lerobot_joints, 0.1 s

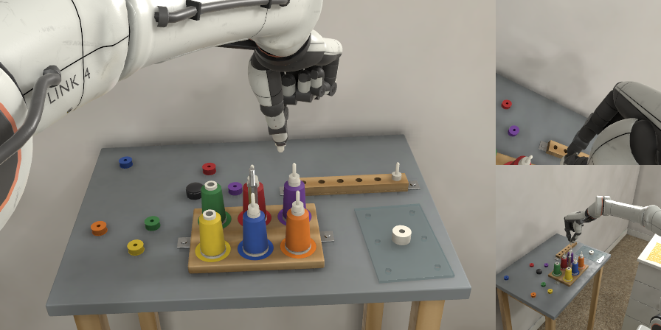R joints 24 7 98 6 40 -34, 666 -208 188, 10 -2 -99, 98 -18 11, 0, tips 21 55 176, 24 75 179, 9 64 89, -15 61 80, -31 59 73. Torso joints 342. Camera -87 -207 627, 83 6 -55, 4 -100 -5
{"j1.pos": 24.1, "j2.pos": 6.6, "j3.pos": 98.0, "j4.pos": 6.3, "j5.pos": 39.6, "j6.pos": -34.2, "grip.pos": 0, "thumb_x.pos": 21.4, "thumb_y.pos": 54.8, "thumb_z.pos": 176.1, "index_x.pos": 24.3, "index_y.pos": 75.4, "index_z.pos": 178.6, "middle_x.pos": 8.8, "middle_y.pos": 64.2, "middle_z.pos": 88.9, "ring_x.pos": -14.6, "ring_y.pos": 60.7, "ring_z.pos": 79.7, "little_x.pos": -31.2, "little_y.pos": 59.5, "little_z.pos": 72.6, "t1.pos": 341.9}

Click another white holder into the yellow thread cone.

{"j1.pos": 20.5, "j2.pos": -0.2, "j3.pos": 104.4, "j4.pos": 1.9, "j5.pos": 40.0, "j6.pos": -28.1, "grip.pos": 0, "thumb_x.pos": 23.9, "thumb_y.pos": 69.2, "thumb_z.pos": 171.1, "index_x.pos": 26.2, "index_y.pos": 60.5, "index_z.pos": 173.2, "middle_x.pos": 8.8, "middle_y.pos": 63.4, "middle_z.pos": 89.3, "ring_x.pos": -15.0, "ring_y.pos": 61.2, "ring_z.pos": 79.4, "little_x.pos": -30.2, "little_y.pos": 58.7, "little_z.pos": 73.3, "t1.pos": 341.9}
